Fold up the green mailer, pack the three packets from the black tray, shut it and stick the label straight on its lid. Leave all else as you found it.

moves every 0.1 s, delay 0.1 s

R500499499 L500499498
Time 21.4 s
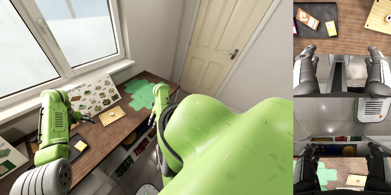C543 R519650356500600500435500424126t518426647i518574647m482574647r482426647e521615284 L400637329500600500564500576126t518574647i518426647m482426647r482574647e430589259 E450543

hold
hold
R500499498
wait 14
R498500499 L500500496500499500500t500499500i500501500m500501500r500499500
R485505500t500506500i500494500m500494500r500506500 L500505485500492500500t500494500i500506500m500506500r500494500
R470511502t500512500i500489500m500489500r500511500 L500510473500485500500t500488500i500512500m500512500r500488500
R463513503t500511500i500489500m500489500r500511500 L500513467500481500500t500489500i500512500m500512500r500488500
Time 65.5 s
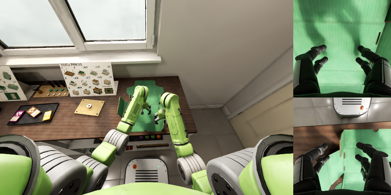C554 R528670322500600500400500498072t518456646i518544646m482544647r482456647e546630251 L491685348500600500400500499079t519547647i518452647m482452647r482547647e462629277 E500554

R500499498
hold
hold
R499508499 L500503500
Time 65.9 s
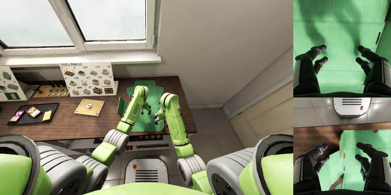C554 R528670322500600500400500498072t518456646i518544646m482544647r482456647e546630250 L491685348500600500400500499079t519547647i518452647m482452647r482547647e462629277 E500554

R499515499 L499506500
R499518499 L499507499
R499517499 L499508499
R499511499 L499510499
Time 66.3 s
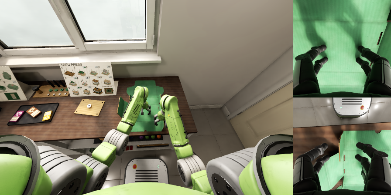C554 R528675321500600500400500498072t518456646i518544646m482544647r482456647e546633249 L490687349500600500400500499079t519547647i518452647m482452647r482548647e462629277 E500554

R500504500 L499513499
R500500501500501500500 L499514499
Li500500501r500498501
hold
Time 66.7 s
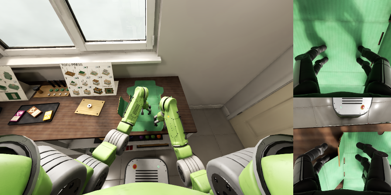C554 R528678322500600500400500498072t518456646i518544646m482544647r482456647e546634251 L491688350501600501400501498079t519547646i518453646m482453646r482549646e463629279 E500554

Lm500498500
R500501502
Lr500497501
Rt500519500i500485500m500485500r500515500 Lr500496501
Rt500521502i500487502 Lr500496502
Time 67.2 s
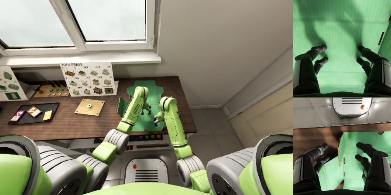C554 R528678322500600500400500499072t518456646i518544646m482544647r482456647e546634251 L491688350501600501400501498079t519548646i518453646m482453646r482549646e463629279 E500554

Rt500522500i500481498 Lm500497501
Rt500522498i500481496
Rt500523495i500482495 Lr500495502
Ri500482494 Li500499502r500495502
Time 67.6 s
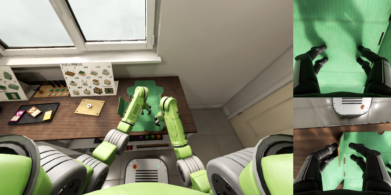C554 R528678322500600500400500499020t518486646i518522644m482530647r482470647e546634251 L491687350500600501400500498078t519547646i518453646m482453646r482549646e463629279 E500554

Rt500510497i500483493 L498514499
Ri500484492 Lm500496501
Rt500506498i500484491 Lr500495502
Rt500509496i500484491 Lm500497500
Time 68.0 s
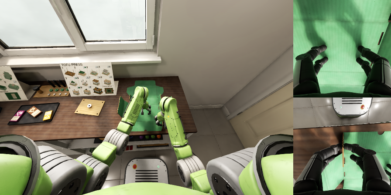C554 R528678322500600500400500499000t518495645i518510641m482530647r482470647e546634251 L491687350501600501400501498078t519547647i518452647m482452647r482549646e463629279 E500554

Rt500511495i500484491 Li500499501r500494502
Rt500513494
Rt500515493
Rt500516492 Lm500500499
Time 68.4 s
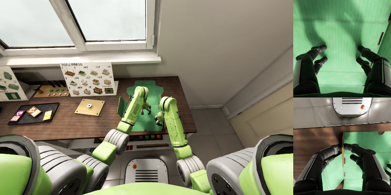C554 R528678322500600500400500499000t518496645i518510640m482530647r482470647e546634251 L491687350500600501400500498078t519547647i518453647m482450647r482549647e463629279 E500554

Lm500502499
R499501504
Lt500501500m500501500r500493501
hold
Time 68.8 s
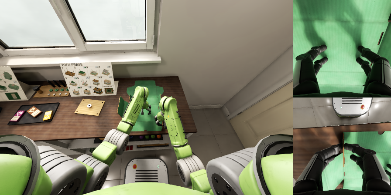C554 R528678323500600500400500499000t519498644i518511641m482530647r482470647e546634251 L491687350500600501400500498078t519547646i518453647m482452646r482549647e463629279 E500554

Li500498500
Lr500493501
hold
R497500503 Li500499501
R494499505 Lr500493501
R494495511
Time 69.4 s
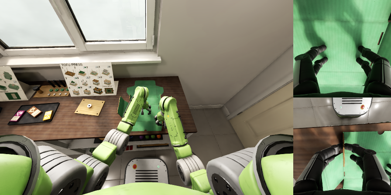C554 R527678323500600500400500499000t519498644i518511641m482530647r482470647e546634252 L491687350500600501400500498080t519548647i518452646m482452646r482548646e463629279 E500554

R497491518 Lm500501500
R499490523 Lm500501501r500492502
R500491526
R499493527
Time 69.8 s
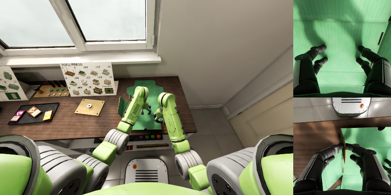C554 R526675328500600499400500498000t519498644i518511641m482530647r482470647e544632257 L491687351500600501400500498080t519548647i518452646m482452646r482548646e463629279 E500554

R499497528
R499501528 Li500500501
R499504527 Lr500492501
R499508525
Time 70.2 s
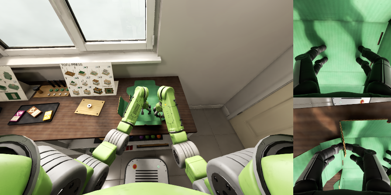C554 R526674339500600499400500498000t519498644i518511641m482530647r482470647e542630269 L491687351500600501400500498080t519548647i518452646m482452647r482548647e463629279 E500554

R500511524 Li500500502
R500515523
R500516520 Lm500502500
R499512513 Li500501501
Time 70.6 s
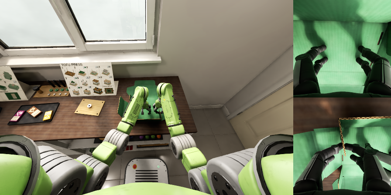C554 R526678348500600499400500498000t519498644i518511641m482530647r482470647e541630276 L491687351500600501400500498080t519548647i518452647m482452647r482548647e463629279 E500554

R500506507
Lm500499500
R500503503t499502497 Lm500499500
Rt499503497i500485493
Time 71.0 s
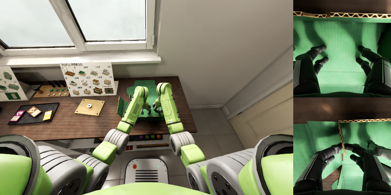C554 R525680350500600499400500498000t519498644i518511641m482530647r482470647e541631277 L491687351500600501400500498080t519548647i518452647m482453647r482548647e463629279 E500554

R500502503t500502499i500494498
Rt500503500i500503501
R501500502t500503500i500504501m500501500r500499500 Li500502501
R501499502t500501500i500504500m500503500r500497500
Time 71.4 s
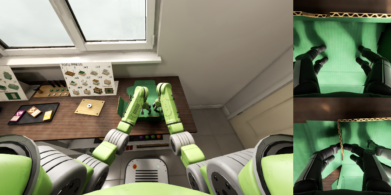C554 R525680350500600500400500498000t519494645i518510640m482530647r482470647e541631277 L491687351500600501400500498080t519548647i518451647m482453647r482548647e463629279 E500554

R499489509t500499501i500503500m500504501r500496501
R498476519t500487503i500504497m500508501r500492501 Lm500499500
R498473530t500470504i500507494m500513501r500487501 Li500502501
R500481536t500467502i500509493m500512500r500488500
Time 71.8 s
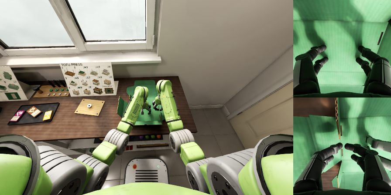C554 R525673356500600500400500499011t519488647i518515639m482535647r482465648e540626284 L491687350500600501400500498080t519548647i518452647m482453647r482548647e463629279 E500554

R501489540t500474499i500512494r500491499 Li500503501
R502494541t500486498i500515496m500503499r500497499 Lm500498500
R505506537i500517505m500500499r500500499
R507519530t500498499i500518514 Lm500498499r500492501
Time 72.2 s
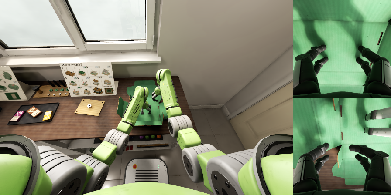C554 R525669370500600499400500499052t519458648i518526632m482545647r482455647e539619296 L491687350500600501400500498080t519548647i518452647m482453647r482548647e463629278 E500554

R506524518i500510512
R502520507i500506508
R500513501 Li500503501m500500501
Lm500501501
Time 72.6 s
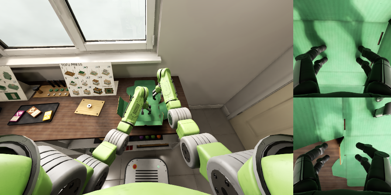C554 R527676378500600499400500499071t519456647i518543645m482544647r482456647e539616303 L491687350500600501400500498080t519548647i518452646m482451646r482548646e463629278 E500554

hold
hold
Lr500491501
Lm500502500
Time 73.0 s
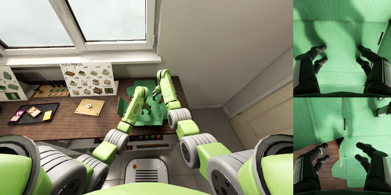C554 R527678378500600500400500499072t519456647i518544647m482544647r482456647e539617303 L491687350500600501400500498080t519548647i518452646m482452647r482548646e463629278 E500554

hold
R500500500
Lm500502500
R500501500 Lm500502500
Li500504501
Lm500502500
Rt500513500i500487500m500485500r500515500
Rm500489502r500511502 Lr500490501
Rm500481498r500519498 Li500504502r500490502
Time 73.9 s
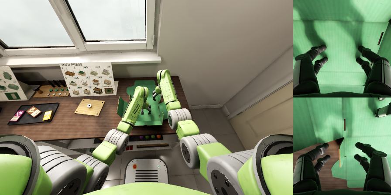C554 R527678378500600500400500499060t519462647i518539647m482538647r482462647e539617302 L491687350500600501400500498080t519548647i518452646m482452646r482548646e463629278 E500554

Rm500481496r500519496
Rm500481496r500519496
Rm500482494r500518494 Lm500500501
Rm500483493r500517493 Lm500499500
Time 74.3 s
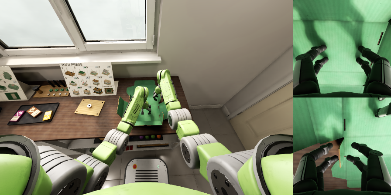C554 R527678378500600500400500499047t519469647i518532647m482517644r482483644e539617302 L491687350500600501400500498080t519548647i518452647m482454646r482548647e463629279 E500554

Rm500483492r500517492 Lr500490501
Rm500484491r500516491 Li500504501
Rm500484491r500516491 Lr500489501
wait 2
R494499499500499500500r500515491
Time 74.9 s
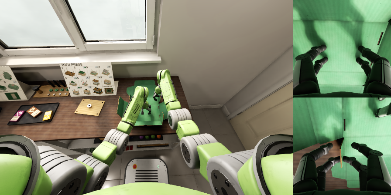C554 R527678378500600500400500499047t519469647i518531647m482507639r482493640e539617302 L491687350500600501400500498080t519548647i518452647m482453647r482548647e463629278 E500554

R488498496500498500500
R490495488
R497492480
R500493475
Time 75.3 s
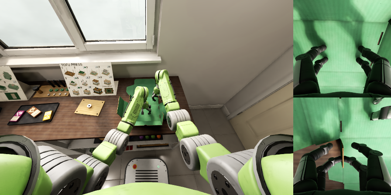C554 R524677376500600500400500497046t519469647i518531647m482507640r482493639e538618300 L491687350500600501400500498080t519548647i518452647m482453647r482548646e463629278 E500554

R501496474 Li500505501
R500501473
R500505473
R501510473
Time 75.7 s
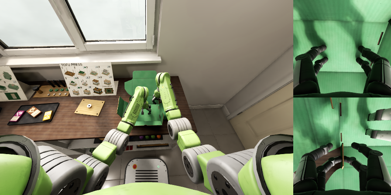C554 R524674366500600501400500497046t519469647i518531647m482507640r482493639e539624291 L491687350500600501400500498080t519548647i518452646m482453646r482548646e463629278 E500554

R501514475
R501518477
R501520480
R500515488
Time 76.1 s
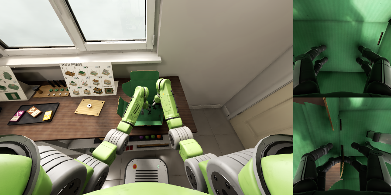C554 R525678356500600501400500497046t519469647i518531647m482507639r482494638e540629282 L491687350500600501400500498080t519548647i518452646m482453646r482548646e463629279 E500554

R500508495
Lr500488501
hold
hold
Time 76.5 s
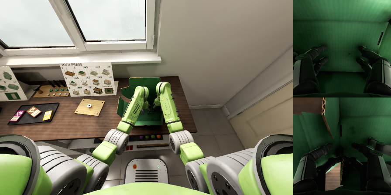C554 R525681353500600501400500497046t519469647i518531647m482507639r482493638e541631278 L491687350500600501400500498080t519548647i518452646m482453646r482548646e463629279 E500554

L499492497i500503501m500501500r500493501
R500504499 L499470496t500496500i500507500m500507500r500492500
R501504498 L502451496t500499500i500499499m500501500r500504499
L503450488500500500500m500499500
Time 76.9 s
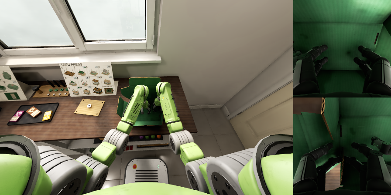C554 R525681352500600500400500497046t519469647i518531647m482507639r482494638e541631277 L490682349500600500400500498076t519547647i518455647m482454646r482541647e463628277 E500554

R501504496 L504465471
L505483455i500498500r500503500
L505494447
L505497445
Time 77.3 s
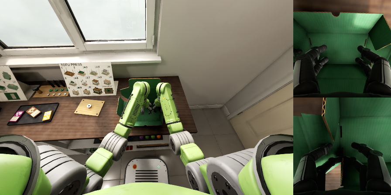C554 R525681351500600500400500497046t519469647i518531647m482507639r482494638e541631276 L492667338500600500400500498077t519547647i518453646m482453646r482546646e461625269 E500554

L505499445
Re500501501 L505502445e484500462
L505510449e482501465
L505520457e483507471
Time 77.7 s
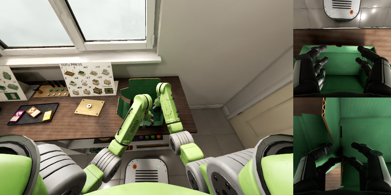C554 R525681351500600500400500497046t519469647i518531647m482507639r482493638e541631277 L494667315500600501400500498078t519547647i518453646m482453646r482547646e455627252 E500554

Re500497500 L503535476
L501543495
L500529510
L499508517
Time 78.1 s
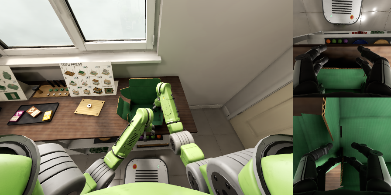C554 R525681352500600500400500497046t519469647i518531647m482507639r482493638e541630277 L496680305500600500400500498078t519547647i518453646m482453646r482547646e450632245 E500554

L499492518
L500487516
L500487517
L500489518
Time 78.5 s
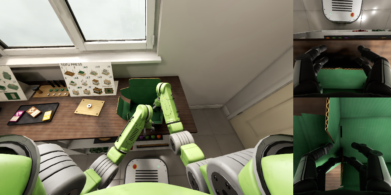C554 R525681351500600500400500497046t519469647i518531647m482507639r482493638e541630277 L495679313500600500400500498078t519547647i518453646m482453646r482547646e454631251 E500554

L500492520
L500496520
L499499514
L499501508
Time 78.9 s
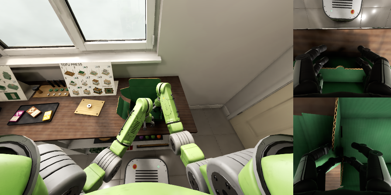C554 R525681351500600500400500497046t519469647i518531647m482507639r482493638e541630277 L495676321500600500400500498078t519547647i518453646m482453647r482547646e457630257 E500554

L500501505
L500501504
hold
hold
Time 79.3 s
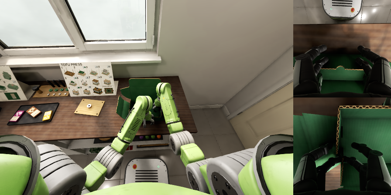C554 R525681351500600500400500497046t519469647i518531647m482507639r482493638e541630277 L495677323500600500400500499078t519547647i518453646m482453646r482547646e458630258 E500554

Lm500499500
hold
Rt500509500i500491500
Rt500521499i500487500
Rt500521498i500482495
Rt500521496i500482494
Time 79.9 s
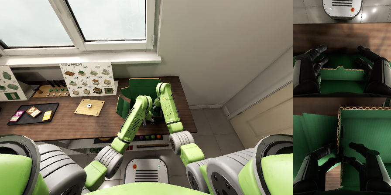C554 R525681351500600500400500497024t519483647i518523647m482507639r482493638e541630277 L495677323500600500400500499078t519547647i518453646m482453646r482547646e458630258 E500554

Ri500482493
Ri500483492
Rt500507497i500484491
Rt499511495i500484491
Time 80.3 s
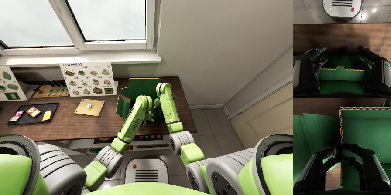C554 R525681351500600500400500497000t519494645i518509642m482507639r482493638e541630277 L495677323500600500400500499078t519547647i518453646m482453646r482547646e458630258 E500554

Rt499515493i500484491
hold
Lm500499501
Rt501505498
Rt501507496
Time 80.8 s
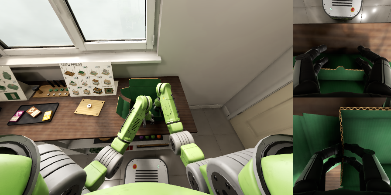C554 R525681351500600500400500497000t518496645i518509641m482507639r482493638e541630277 L495677323500600500400500499078t519547647i518453646m482453647r482547646e458630258 E500554

Rt501510494 L499497498t500497500i500503500m500501500r500497500
Rt501513491 L492484491500501500500t500492494i500509493m500508494r500491493
Rt501515490 L484469485t500489488i500513487m500510490r500488487
Rt500517490 L476462490500501500500t500488485i500513485m500512486r500487485
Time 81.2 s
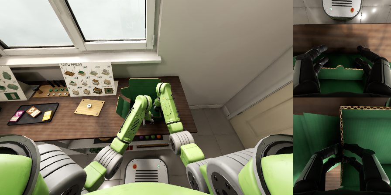C554 R525681351500600500400500497000t519495644i518509641m482507639r482493638e541630276 L494674322500600500400500499071t519543645i518456645m482455646r482544645e457629256 E500554

Re500501501 L471460501t500490489i500511490m500511488r500489490e494471497
L467462509t500493495i500510496m500511493r500489496
L464466513499500499500i500510499m500510497r500490499
L461476517499500497500t500497500i500505500m500506499r500494500
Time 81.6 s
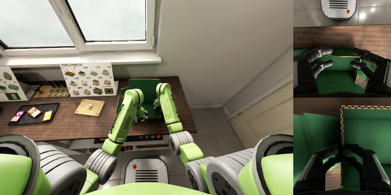C554 R525682351500600500400500497000t519497644i518510641m482507639r482493638e541632277 L482659322501600500400501500041t519529631i518472631m482470632r482528631e454620254 E500554

L457485520500500496500t500496500i500505500m500506500r500495500
L455492522500500495500t500494500m500505500
L454496524500500494500t500498499i500501499m500501499r500499499
L454498524500500494500t500495498i500507497m500506497r500493497
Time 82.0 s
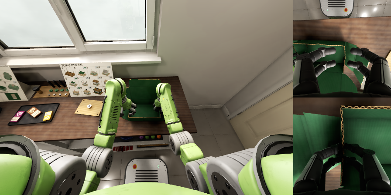C554 R525682351500600500400500497000t519497644i518510641m482507639r482493638e541632277 L462651331509600499400509500028t519524631i518479631m482479631r482520631e450613260 E500554

L454498524501500494500t500499500i500501500m500501500r500499500
L454498523501500494500t500499500i500502499m500503499r500498499
L455499523501500494500t500494498i500508497m500509497r500493497
L462510520500499495500t500498501i500498501m500499501r500502501e483498524
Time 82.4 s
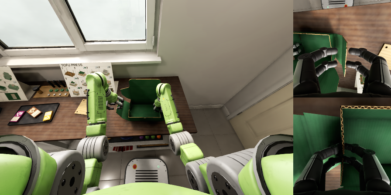C554 R525682351500600500400500497000t519497644i518510641m482507639r482493638e541632277 L445650340518598499402518501024t519522630i518482630m482481630r482518630e445611268 E500554

L471519515500499496500t500499501e486504517
L484515508501500498500
L496505502
hold
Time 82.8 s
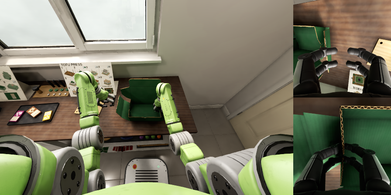C554 R525681351500600500400500497000t519497644i518510641m482507639r482493638e541631276 L432655347525597499403525500023t519520631i518481630m482481631r482519631e439611275 E500554

hold
hold
hold
L501500500
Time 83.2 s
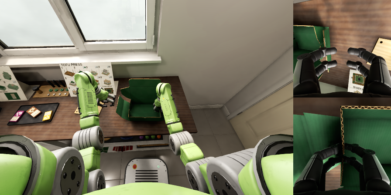C554 R525681351500600500400500497000t519497644i518510641m482507639r482493638e541631277 L432655347524597500403524500023t519520631i518480631m482480631r482519631e439611275 E500554

hold
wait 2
L500515500t500505500i500495500m500495500r500505500
L498530500t500510500i500490500m500490500r500510500
L497537500
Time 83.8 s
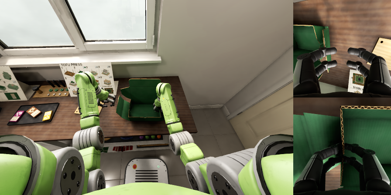C554 R525681351500600500400500497000t519497644i518510641m482507639r482493638e541631277 L432657348524597500403524501025t519521631i518479631m482479631r482520631e439612275 E500554

L498537501
L502536500
L508532499
L520515499
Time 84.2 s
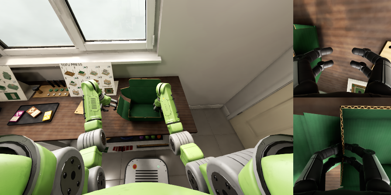C554 R525681351500600500400500497000t519497644i518510641m482507639r482493638e541631276 L432674348525597499403525500043t519530631i518471631m482471631r482529631e439620275 E500554

L530497499
L535489498
L537489498500501500500
L537491499
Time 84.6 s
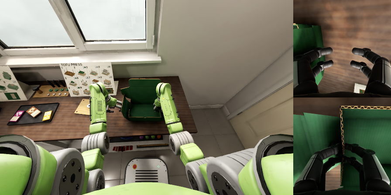C554 R525681351500600500400500497000t519497644i518510641m482507639r482493638e541631277 L443676348524597500403524500043t519530631i518470631m482470631r482529631e443623273 E500554

L536494499500500498500
L534497499500500491500
L532502499500500486500
L530507499e503504499
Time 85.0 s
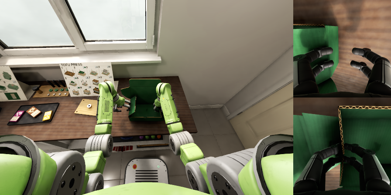C554 R525681351500600500400500497000t519497644i518510641m482507639r482493638e541631277 L458673347529596500404529501042t519530631i518471630m482472630r482529631e447624272 E500554

L529512498499500499500m500496502
L525515497499500508500i500494504m500493503
L518517497499500515500i500490506m500489506
L511517497499500516500i500487508m500486508
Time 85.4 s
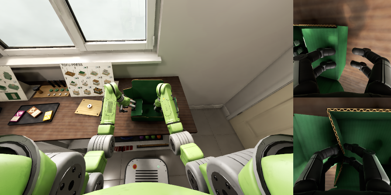C554 R526682352501600500400501497000t519496644i518510641m482506639r482491639e541632277 L469675348533595500405533501035t519530631i518479625m482479625r482529631e449625272 E500554

L504512500501500514500i500491504m500491504
R499501499500501500500 L501508500501500512500
L501507499500500510500i500499501m500499501
L500504499500500506500i500501500m500501500
